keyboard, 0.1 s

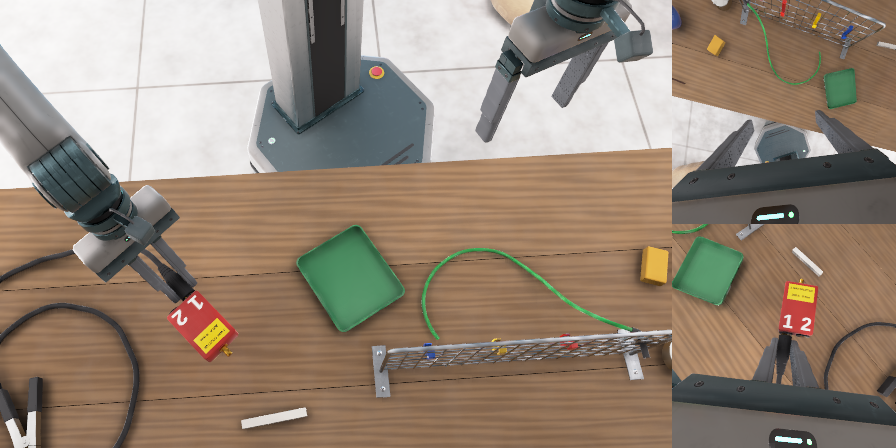R -246 837 251, 29 92 -25, -69 1 -72, 23. L 243 630 424, -4 100 -9, -88 -7 -47, 115. Camera 922, -1 92 39, 100 1 0

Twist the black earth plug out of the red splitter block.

R> d5 r7 w6 q4 x10 L> a13 f1 s1 k2 e4 j1 x2
